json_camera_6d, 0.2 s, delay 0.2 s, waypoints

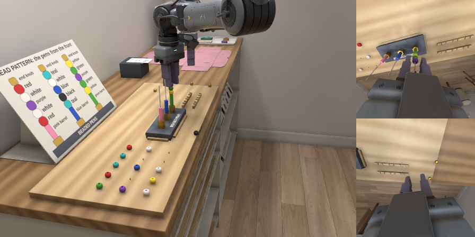R 51 -228 1317, 4 90 43, -1 -43 90, 26. L -24 -123 1092, 4 91 42, 64 -35 69, 27. Base. Camera 502, -4 -91 -42
{"right": {"position": [0.051, -0.228, 1.317], "rotation": [-0.999, 0.034, 0.010, -0.005, -0.426, 0.905], "gripper": 0.026}, "left": {"position": [-0.024, -0.123, 1.092], "rotation": [-0.769, -0.245, 0.591, 0.639, -0.348, 0.687], "gripper": 0.027}, "base": [0.000, 0.000, 0.000]}

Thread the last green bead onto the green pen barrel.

{"right": {"position": [0.051, -0.227, 1.316], "rotation": [-0.999, 0.031, 0.008, -0.006, -0.426, 0.905], "gripper": 0.026}, "left": {"position": [-0.041, -0.155, 1.038], "rotation": [-0.774, -0.241, 0.586, 0.633, -0.348, 0.692], "gripper": 0.027}, "base": [0.000, 0.000, 0.000]}
